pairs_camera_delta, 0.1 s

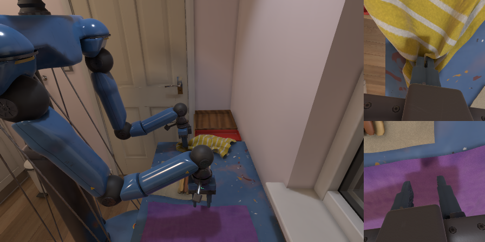R 75 308 718, 5 87 49, 100 -1 -8, 40. L 20 136 1104, 12 87 48, -6 49 -87, 3. Base. Camera 1504, -5 -87 -48

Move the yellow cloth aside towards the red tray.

R: position x=+0 y=+0 z=+0 | L: position x=-1 y=+1 z=+0 rotation rx=+0.0 ry=-0.2 rz=+0.3 grip=+35
